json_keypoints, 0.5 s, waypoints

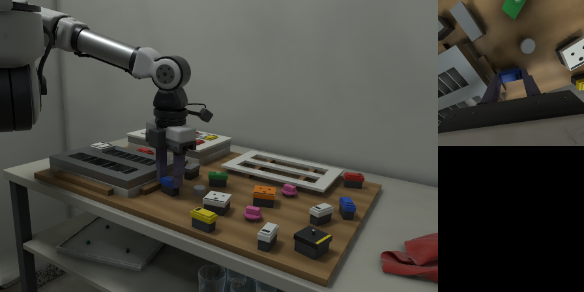R 574 30 51, 0 0 -100, -4 -100 0, 44. Base. Camera 70 -532 339, 73 62 -27, 66 -75 5
{"arm": {"points": [573.8, 29.5, 170.5, 575.2, 61.8, 50.6, 572.6, -1.7, 50.4]}, "base": [0.0, 0.0, 0.000]}

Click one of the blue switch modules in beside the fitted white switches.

{"arm": {"points": [574.6, 30.3, 181.5, 575.1, 57.4, 61.6, 572.6, 3.7, 61.5]}, "base": [0.2, 0.1, 0.001]}
